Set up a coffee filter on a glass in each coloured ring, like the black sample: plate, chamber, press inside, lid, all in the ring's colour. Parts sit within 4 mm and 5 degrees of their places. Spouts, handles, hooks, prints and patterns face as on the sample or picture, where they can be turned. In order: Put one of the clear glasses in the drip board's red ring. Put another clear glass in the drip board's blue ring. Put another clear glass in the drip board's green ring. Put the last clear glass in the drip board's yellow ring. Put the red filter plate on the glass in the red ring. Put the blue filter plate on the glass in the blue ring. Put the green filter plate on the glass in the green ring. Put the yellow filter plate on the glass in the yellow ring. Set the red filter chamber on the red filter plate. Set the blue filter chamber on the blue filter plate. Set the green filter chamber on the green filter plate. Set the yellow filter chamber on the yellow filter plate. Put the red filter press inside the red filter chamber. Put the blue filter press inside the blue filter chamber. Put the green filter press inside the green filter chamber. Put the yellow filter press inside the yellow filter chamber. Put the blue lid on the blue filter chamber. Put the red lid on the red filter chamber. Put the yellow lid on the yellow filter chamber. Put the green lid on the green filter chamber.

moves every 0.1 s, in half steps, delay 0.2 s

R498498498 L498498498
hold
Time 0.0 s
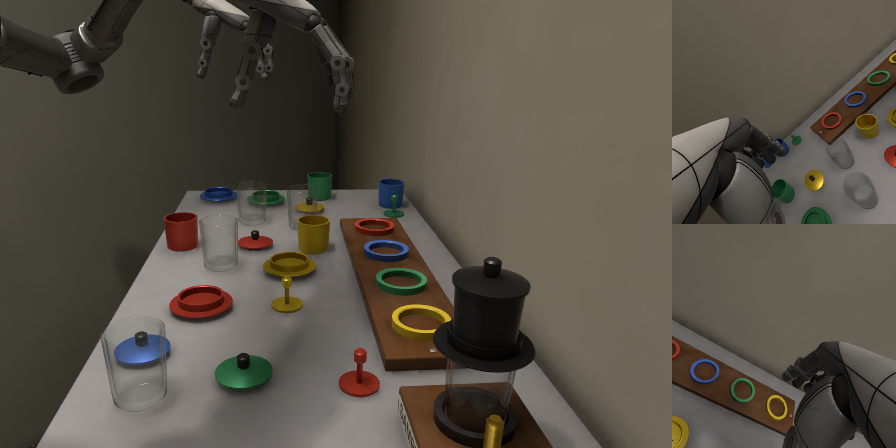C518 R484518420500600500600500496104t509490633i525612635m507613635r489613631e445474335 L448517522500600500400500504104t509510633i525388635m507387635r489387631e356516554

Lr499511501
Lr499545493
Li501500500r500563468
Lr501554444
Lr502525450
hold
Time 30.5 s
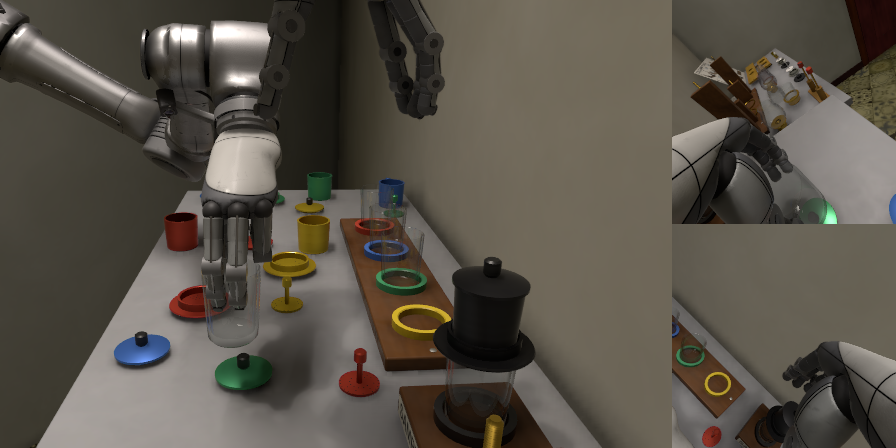C518 R500512364500600500595500530104t509490633i525612635m507613635r489613631e428480286 L479556378499600500484500599048t513483634i526418635m507418635r489453560e437539473

L594492542500482498500t500487498
L594496542500480498500t500486498
L592498542500480498500t499486498
L592502542500482498500t499486498
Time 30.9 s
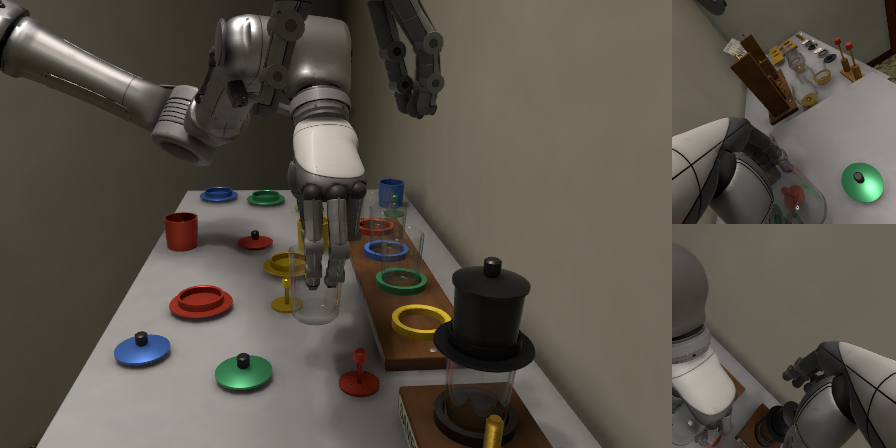C518 R500512364500600500595500530104t509490633i525612635m507613635r489613631e428480286 L497555386499600500473500596048t513483634i526418635m507418635r489453560e439535473

L590506540500482498500t499486498
L584514538500482498500t499486498
L565518531502486496500t499486498
L541520520502490496500t499486498
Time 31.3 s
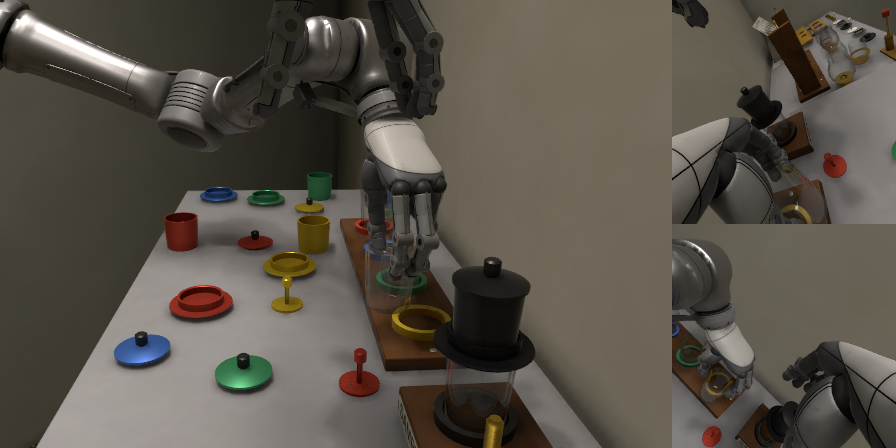C518 R500512364500600500595500530104t509490633i525612635m507613635r489613631e428480286 L517556394499600500460500592048t513483634i526418635m507418635r489453560e442528471

L518514509500494498500t499486498
L504506504t499486498
Lt499486498
Lt499486498
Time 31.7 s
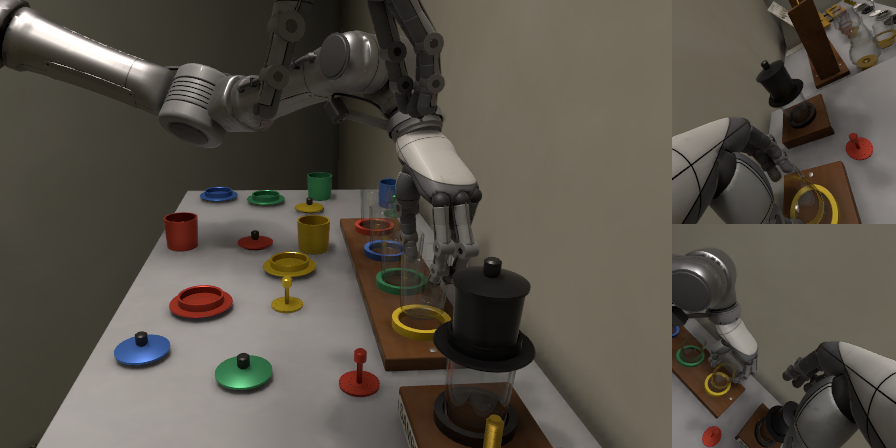C518 R500512364500600500595500530104t509490633i525612635m507613635r489613631e428480286 L525560398499600500454500589048t513483634i526418635m507418635r489453560e444526468

Lt499486498
L496502500t499486498
L496510500t499486498
L496516502t499486498
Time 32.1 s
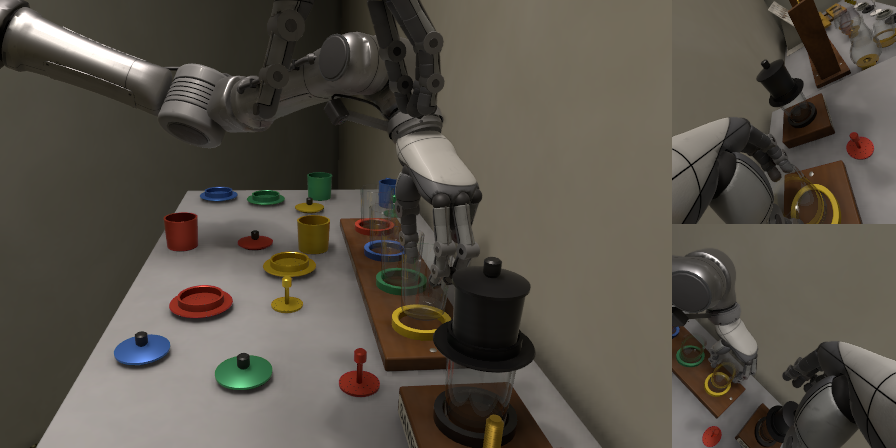C518 R500512364500600500595500530104t509490633i525612635m507613635r489613631e428480286 L525561398500600500454500589048t513483634i526418635m507418635r489453560e443526468

L498518502t498486498
L498514502t498486498
L498508500t498486498
L498502500t498486498m501506499
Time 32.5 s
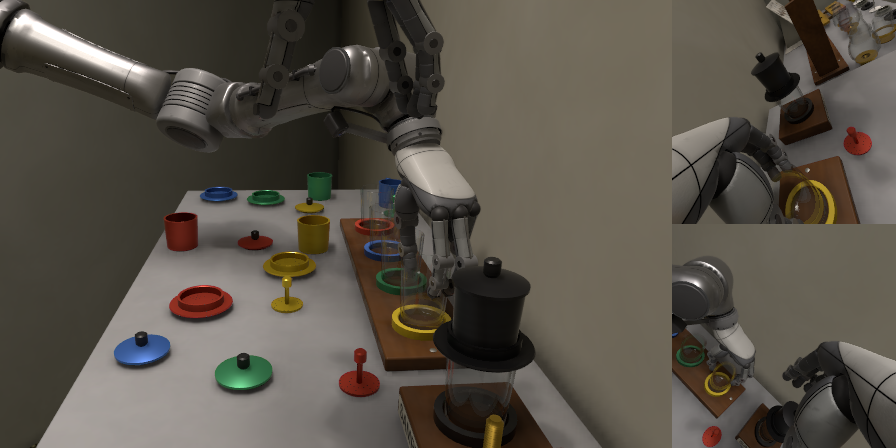C518 R500512364500600500595500530104t509490633i525612635m507613635r489613631e428480286 L525565398499600500454500589048t513483634i526418635m507418635r489453560e443528468

L496500502t498486498
Lt498487498
Lt498487498
L498500502t498487498
Lt499493499i499504499m500503499
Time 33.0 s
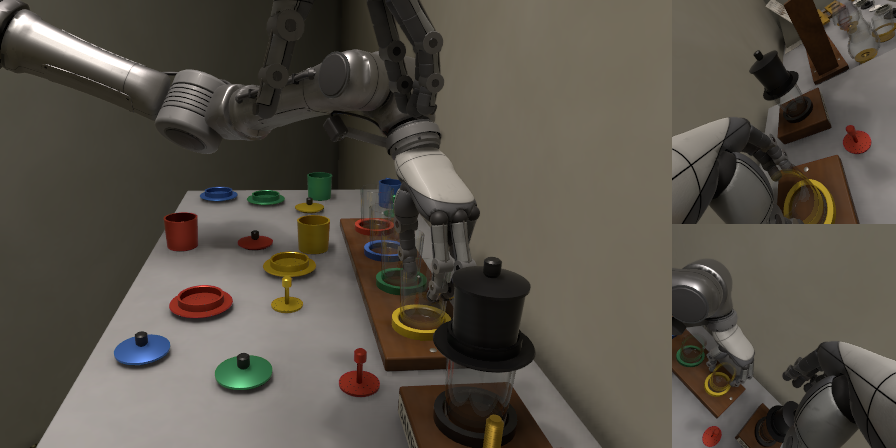C518 R499512364500600500595500530104t509490633i525612635m507613635r489613631e428480286 L525565398500600500454500589048t513483634i526418635m508418635r489453560e443528468

L498500502500498500500t500500501i499500500m500501500
Lt500501500i500499500m500499500
L496500502500498500500
L496492502t500500499i500499500m500499500
L498474502t500501500i500499500m500499500
L492452502t499505500i500495500m500495500
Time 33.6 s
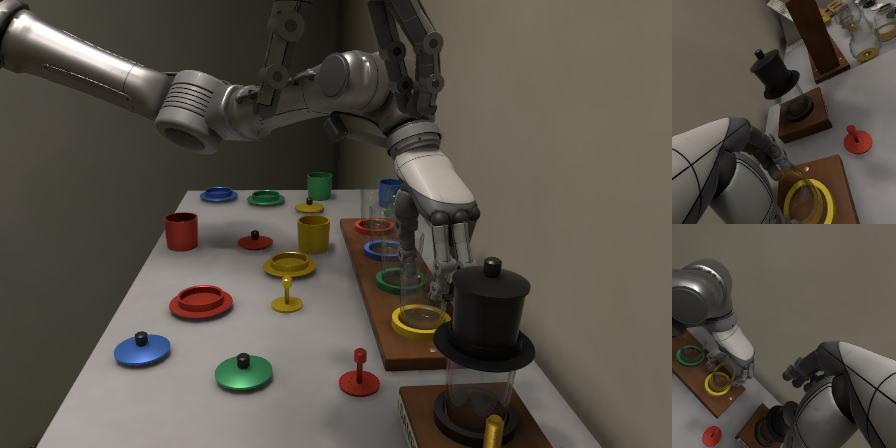C518 R500512364500600500595500530104t509490633i525612635m507613635r489613631e428480286 L525565398499600500453500588052t513484634i526417635m508416635r489453560e443529468

L482436503t499508500i500492500m500492500r500502505
L458440510t499509500i500490500m499490500r500501505
L427458517t499505500r500501506
L405480526r500501506
